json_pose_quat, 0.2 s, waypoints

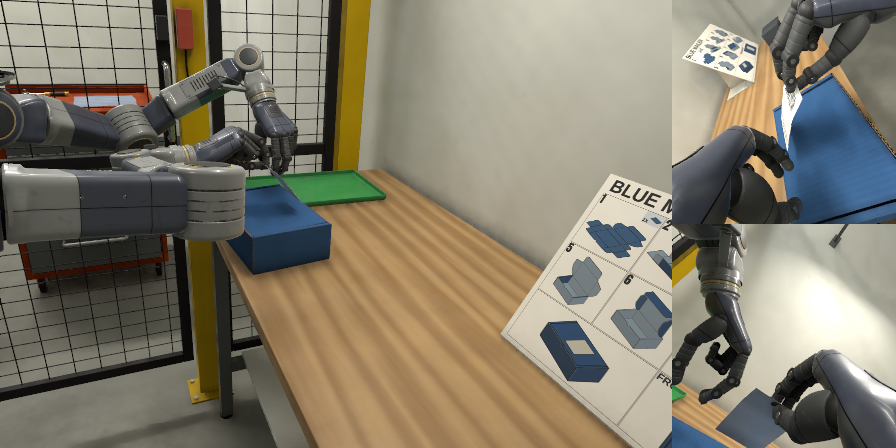R 540 149 1035, 84 9 -53, 53 6 85, 0, tips 15 43 123, 23 54 124, 6 54 124, -10 43 56, -22 42 51. L 594 258 991, 0 0 -100, -28 96 0, 29, tips 15 -25 124, 24 -69 125, 6 -70 126, -10 -40 66, -22 -39 59. Base. Camera 289 -752 1321, 39 83 -40, 91 -40 6
{"right": {"position": [0.540, 0.149, 1.035], "rotation": [0.323, 0.585, 0.651, 0.361], "gripper": 0.000, "thumb": [0.015, 0.043, 0.123], "index": [0.023, 0.054, 0.124], "middle": [0.006, 0.054, 0.124], "ring": [-0.010, 0.043, 0.056], "little": [-0.022, 0.042, 0.051]}, "left": {"position": [0.594, 0.258, 0.991], "rotation": [0.000, 0.139, -0.990, 0.000], "gripper": 0.029, "thumb": [0.015, -0.025, 0.124], "index": [0.024, -0.069, 0.125], "middle": [0.006, -0.070, 0.126], "ring": [-0.010, -0.040, 0.066], "little": [-0.022, -0.039, 0.059]}, "base": [0.000, 0.000, 0.000]}

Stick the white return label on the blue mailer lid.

{"right": {"position": [0.542, 0.149, 1.020], "rotation": [0.317, 0.582, 0.653, 0.366], "thumb": [0.016, 0.056, 0.117], "index": [0.021, 0.046, 0.122], "middle": [0.005, 0.047, 0.120]}, "left": {"gripper": 0.030, "thumb": [0.014, -0.024, 0.124], "middle": [0.006, -0.070, 0.125], "ring": [-0.011, -0.040, 0.066], "little": [-0.021, -0.039, 0.059]}}
